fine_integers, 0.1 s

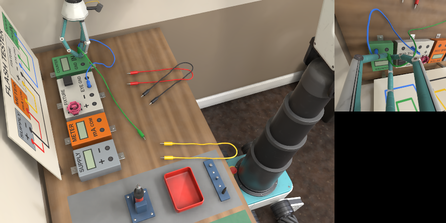R 626 -472 102, 12 22 -97, 45 85 26, 6, tips 0 -17 199, 4 4 197, -4 4 198. Base. Camera 616 388 981, -21 -51 -84, -95 31 5
62560,-47232,10236,7393,29590,3830,556,0,-1653,19856,396,372,19729,-431,355,19795,0,0,0

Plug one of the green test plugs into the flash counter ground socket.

62458,-47060,9269,7212,29143,4214,507,0,-156,19358,-1119,-610,19012,1079,-659,19048,-11,-20,-1
